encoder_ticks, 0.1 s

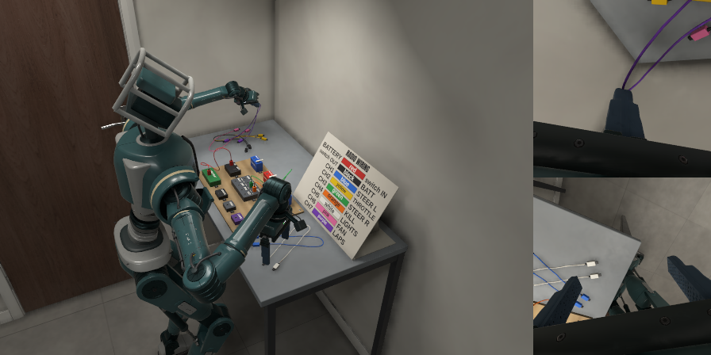R joints 113 102 -90 129 -78 111 -97, 260 -417 205, -1 1 -100, -81 -58 0, 110. L joints 65 63 -55 74 -133 56 -119, 639 551 170, 70 32 -64, -61 74 -30, 0. Torso joints 394. Base. Camera -169 -1259 1109, 35 74 -57, 90 -43 -1
3339,3211,1029,3517,1160,3314,950,110,2784,2764,1425,2888,537,2684,689,0,394,0,0,2048

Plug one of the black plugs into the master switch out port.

3339,3210,1031,3516,1161,3315,950,110,2758,2809,1459,2969,548,2711,704,2,393,0,0,2048
